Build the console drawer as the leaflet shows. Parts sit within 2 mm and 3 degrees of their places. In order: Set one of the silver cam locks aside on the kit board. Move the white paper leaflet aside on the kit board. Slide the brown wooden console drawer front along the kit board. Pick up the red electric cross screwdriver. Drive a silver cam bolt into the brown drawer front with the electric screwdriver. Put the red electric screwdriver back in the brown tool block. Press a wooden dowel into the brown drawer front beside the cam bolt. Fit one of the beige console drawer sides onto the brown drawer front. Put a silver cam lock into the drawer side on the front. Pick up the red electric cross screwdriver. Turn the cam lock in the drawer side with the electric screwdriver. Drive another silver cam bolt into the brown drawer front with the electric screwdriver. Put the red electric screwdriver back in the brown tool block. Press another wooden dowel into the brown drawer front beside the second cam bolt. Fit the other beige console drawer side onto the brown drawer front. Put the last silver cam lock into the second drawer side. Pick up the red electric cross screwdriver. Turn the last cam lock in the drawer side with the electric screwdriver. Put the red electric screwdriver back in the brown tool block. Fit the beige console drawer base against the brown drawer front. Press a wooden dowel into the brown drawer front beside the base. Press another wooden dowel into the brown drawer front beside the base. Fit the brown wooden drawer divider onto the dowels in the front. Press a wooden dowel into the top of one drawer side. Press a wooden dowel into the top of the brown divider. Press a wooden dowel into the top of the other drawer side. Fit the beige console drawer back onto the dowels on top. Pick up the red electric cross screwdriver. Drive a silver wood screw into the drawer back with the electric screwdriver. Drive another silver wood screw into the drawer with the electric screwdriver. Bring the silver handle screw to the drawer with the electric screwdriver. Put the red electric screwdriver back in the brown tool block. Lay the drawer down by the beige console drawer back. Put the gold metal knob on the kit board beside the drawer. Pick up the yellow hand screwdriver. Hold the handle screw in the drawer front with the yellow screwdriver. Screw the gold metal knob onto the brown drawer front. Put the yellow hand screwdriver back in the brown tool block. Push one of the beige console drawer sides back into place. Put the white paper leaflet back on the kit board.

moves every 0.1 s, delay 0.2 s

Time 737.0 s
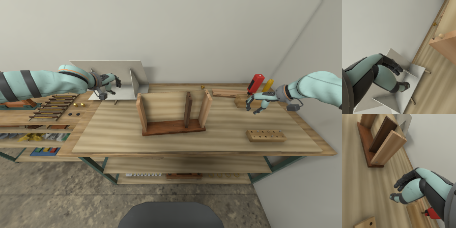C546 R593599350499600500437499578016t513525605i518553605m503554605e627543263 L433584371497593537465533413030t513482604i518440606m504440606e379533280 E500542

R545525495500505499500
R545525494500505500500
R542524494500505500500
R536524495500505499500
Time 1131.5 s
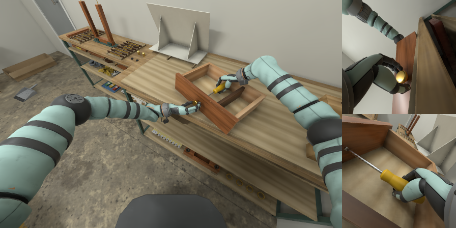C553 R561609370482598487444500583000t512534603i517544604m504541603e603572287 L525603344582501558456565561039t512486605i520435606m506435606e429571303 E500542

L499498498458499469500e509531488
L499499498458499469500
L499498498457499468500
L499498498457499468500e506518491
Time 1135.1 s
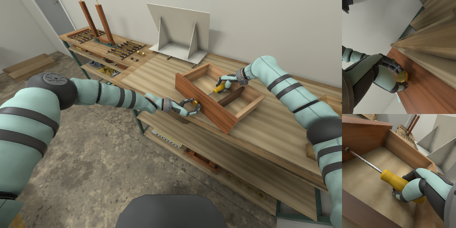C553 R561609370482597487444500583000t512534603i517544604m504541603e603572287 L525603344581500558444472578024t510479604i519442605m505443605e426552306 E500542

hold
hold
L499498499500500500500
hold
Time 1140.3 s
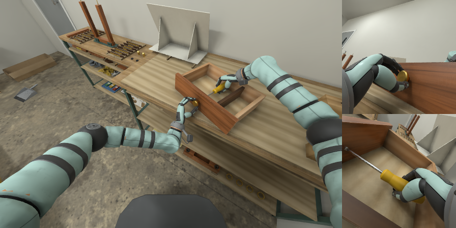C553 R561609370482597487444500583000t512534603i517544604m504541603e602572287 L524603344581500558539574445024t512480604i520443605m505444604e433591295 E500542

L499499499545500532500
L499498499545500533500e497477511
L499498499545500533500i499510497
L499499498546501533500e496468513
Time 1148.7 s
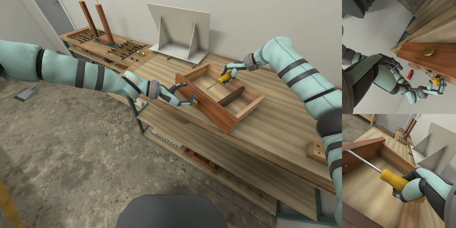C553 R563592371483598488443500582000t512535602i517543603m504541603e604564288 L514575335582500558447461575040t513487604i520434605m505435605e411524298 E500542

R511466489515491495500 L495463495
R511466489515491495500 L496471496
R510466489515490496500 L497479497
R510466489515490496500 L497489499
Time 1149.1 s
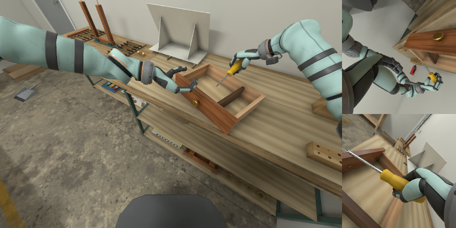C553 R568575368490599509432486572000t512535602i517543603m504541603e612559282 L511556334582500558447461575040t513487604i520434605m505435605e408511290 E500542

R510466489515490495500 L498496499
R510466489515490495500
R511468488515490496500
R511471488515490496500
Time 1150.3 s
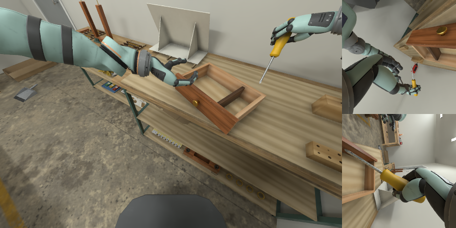C553 R583543357491574567406471519000t512535603i517543603m504541603e622558268 L511553334582500558447462575040t513487604i520434605m505435605e408509289 E500542

R511499490515490495500
R511501490515491496500
R511503490515491496500
R511505490515490495500
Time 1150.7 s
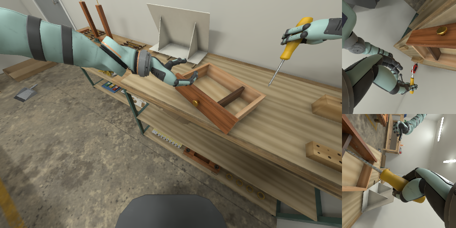C553 R588542353485557581403476499000t512535603i517543603m504541603e623566264 L511553334582500558447462575040t513487604i520434605m505435605e408509289 E500542

R511506490515490495500
R511507491515491495500
R510508491514491495500
R508507492512492496500
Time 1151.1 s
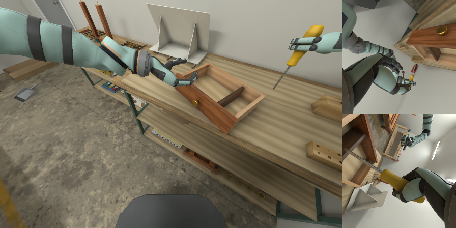C553 R593544349476538589403485480000t512535603i517543603m504541603e622575262 L511553334582500558447462575040t513487604i520434605m505435605e408509289 E500542

R506504494509494497500
R503501496505497498500
hold
hold
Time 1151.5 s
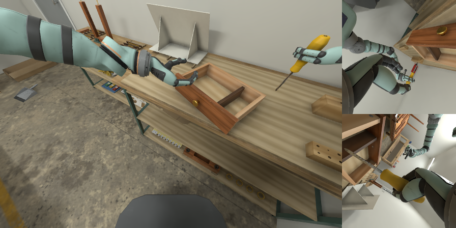C553 R597547346467523591406496467000t512535603i517543603m504541603e620581261 L511553334582500558447462575040t513487604i520434605m505435605e408509289 E500542

hold
hold
B502499497
R499498499 B507497487
B514493474
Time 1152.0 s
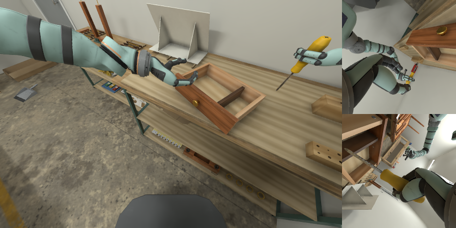C553 R598547346466522592406497466000t512535603i517543603m504541603e620581261 L511553334582500558447462575040t513487604i520434605m505435605e408509289 E500542

B521490460
B526486449
B531483440
B535482433
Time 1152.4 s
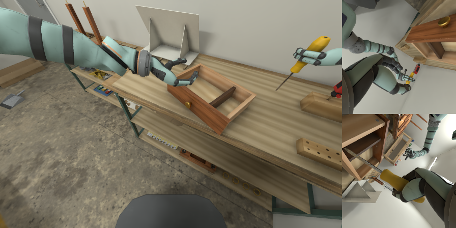C553 R598547347467522592406497466000t512535603i517543603m504541603e622581261 L511553334582500558447462575040t513487604i520434605m505435605e412509294 E500542

B537481428
B537480427
L500498498 B536480429
B534481433
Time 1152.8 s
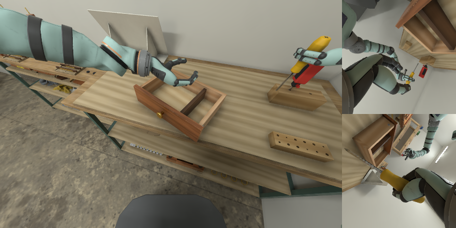C553 R598547346467522592406497466000t512535603i517543603m504541603e622581260 L511553334582500558447462575040t513487604i520434605m505435605e412509293 E500542

B531483440
B526487450
B520490462
B513493475
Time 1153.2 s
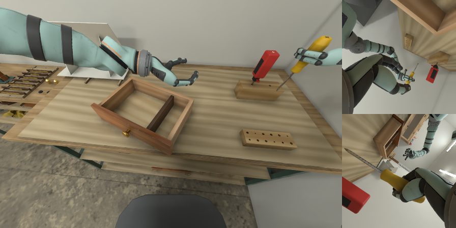C553 R598548346466522592406497466000t512535603i517543603m504541603e619581260 L511553333582500558447462575040t513487604i520434605m505435605e408509288 E500542

B506497488
hold
hold
hold
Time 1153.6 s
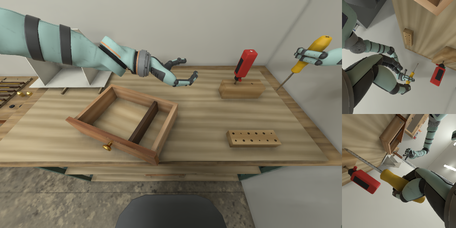C553 R597548346466522592406497466000t512535603i517543603m504541603e619581260 L510553333582500558447462575040t513487604i520434605m505435605e407509288 E500542

hold
hold
hold
hold
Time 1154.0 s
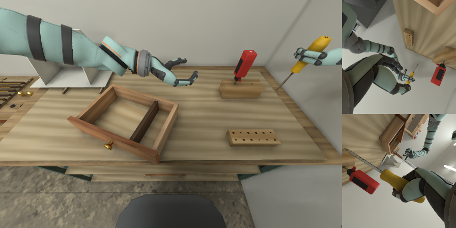C553 R598547346466522592406497466000t512535603i517543603m504541603e620581261 L511553334582500558447462575040t513487604i520434605m505435605e408509289 E500542

hold
R498501512500501500500
R498506526499502500500
R497508534499502501500
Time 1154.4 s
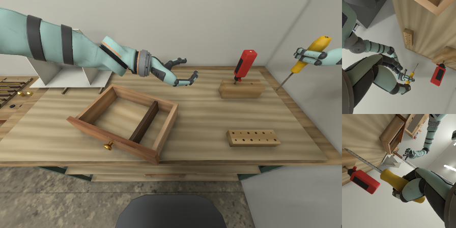C553 R598547346466522592406497466000t512535603i517543603m504541603e620581261 L511553334582500558447462575040t513487604i520434605m505435605e408509289 E500542

R497508537499502501500
R497508537499503500500
R497508536499503500500
R497510531499502501500
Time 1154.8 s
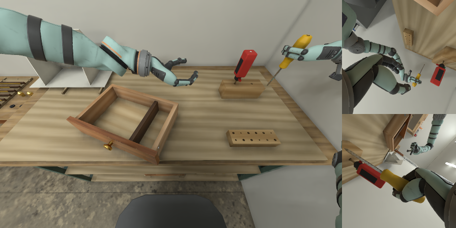C553 R597552361468523592405495468000t512535603i517543603m504541603e614579271 L511553334582500558447462575040t513487604i520434605m505435605e408509289 E500542

R498513525499502500500
R499515519
R499514512
R498508505t501512495
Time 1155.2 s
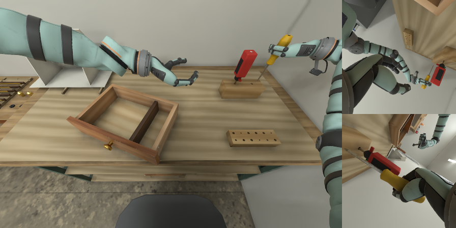C553 R597557375470525592405494471000t512535603i517543603m504541603e608575281 L511553333582500558447462575040t513487604i520434605m505435605e408509289 E500542

hold
hold
hold
R500500499
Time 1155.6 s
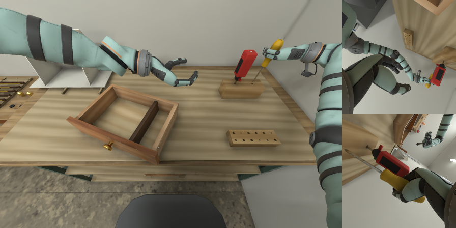C553 R596562378471525592404494471000t512535603i517543603m504541603e605575283 L511553333582500558447462575040t513487604i520434605m505435605e408509289 E500542

R500502499 L499499499
R500503499
R499504499
R499506498
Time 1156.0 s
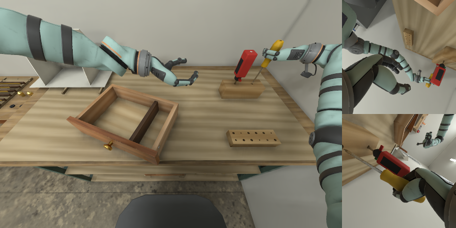C553 R597563379471525592404494472000t512535602i517543603m504542603e605575283 L511553333582500558447462575040t513487604i520434605m505435605e408509289 E500542

R499507498
R499507498
R499507498
R499504499
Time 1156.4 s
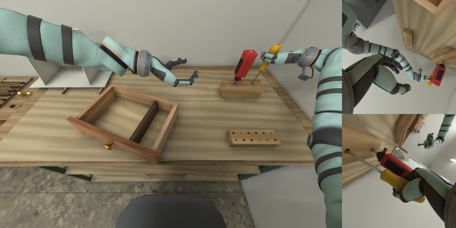C553 R597566379471525592404494472000t512535602i517543603m504542603e605577283 L511553333582500558447462575040t513487604i520434605m505435605e408509289 E500542

R498500499
hold
hold
R499503498
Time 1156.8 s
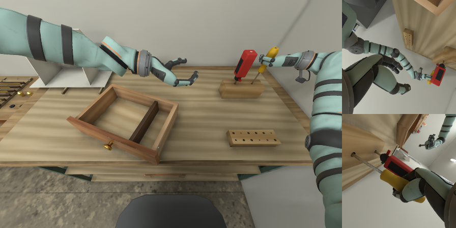C553 R597569379471525592404494472000t512535602i517543603m504542603e605578282 L511553333582500558447462575040t513487604i520434605m505435605e408509289 E500542

R499509498
R499513499
R499513499
R499512498
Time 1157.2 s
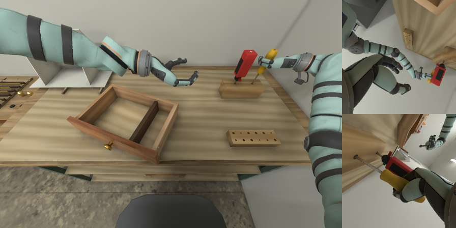C553 R597571379471525592404494472000t512535602i517543603m504542603e604580282 L511553334582500558447462575040t513487604i520434605m505435605e408509289 E500542

R499511498
R498508499
R498505499
R499503498
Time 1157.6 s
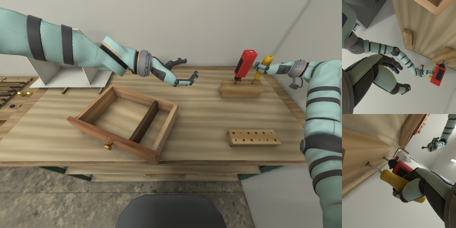C553 R597578379471525592404494472000t512535602i517543603m504542603e603582281 L511553333582500558447462575040t513487604i520434605m505435605e408509289 E500542

R499501498
hold
hold
R499499499t502509497i500493497
